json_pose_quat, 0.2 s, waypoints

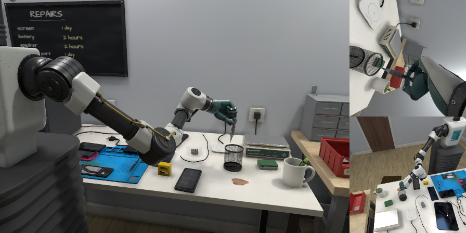R 456 -677 213, -29 -81 -51, 94 -34 0, 0, tips 18 36 106, 19 54 108, 7 45 63, -10 42 56, -22 42 51. Camera -560 -607 543, 94 18 -29, 19 -98 1
{"arm": {"position": [0.456, -0.677, 0.213], "rotation": [0.287, 0.709, 0.500, -0.405], "gripper": 0.000, "thumb": [0.018, 0.036, 0.106], "index": [0.019, 0.054, 0.108], "middle": [0.007, 0.045, 0.063], "ring": [-0.010, 0.042, 0.056], "little": [-0.022, 0.042, 0.051]}}

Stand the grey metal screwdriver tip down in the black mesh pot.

{"arm": {"position": [0.457, -0.683, 0.210], "rotation": [0.299, 0.699, 0.495, -0.420], "thumb": [0.018, 0.041, 0.103], "index": [0.020, 0.049, 0.105]}}
